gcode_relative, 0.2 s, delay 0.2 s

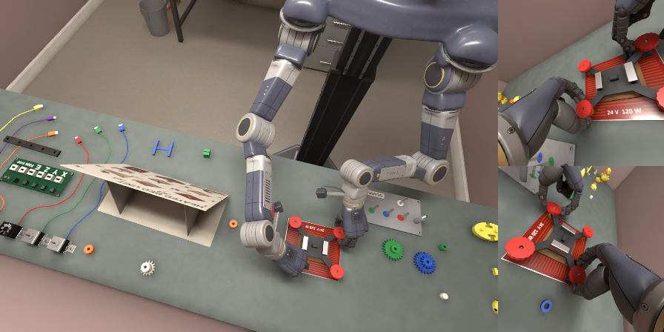R 610 -38 47, 1 1 -100, 3 100 1, 39, tips 15 20 124, 24 74 125, 6 73 125, -10 40 66, -21 39 60. L 474 100 46, 0 0 -100, -88 -48 0, 38, tips 16 -19 124, 24 -72 126, 6 -72 126, -10 -40 66, -21 -39 60. Base. Camera 789 -143 921, -45 -12 -88, -32 95 3

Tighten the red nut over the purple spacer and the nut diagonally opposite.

T1 G91 G1 X0.0 Y-0.3 Z-1.1 A0.0 B0.1 C-14.5 S21.4
T1 M100 (index) -0.1 -1.2 -0.1
T1 M100 (middle) 0.1 -1.4 -0.6
T1 M100 (ring) 0.0 0.0 -1.9
T1 M100 (little) 0.9 0.5 -1.1
T2 G91 G1 X0.0 Y0.0 Z0.0 A0.0 B0.0 C-15.3 S20.1
T2 M100 (thumb) 0.1 -1.7 -0.5
T2 M100 (index) 0.0 3.0 -0.7
T2 M100 (middle) 0.0 2.9 -0.8
T2 M100 (ring) 0.0 0.0 -2.7
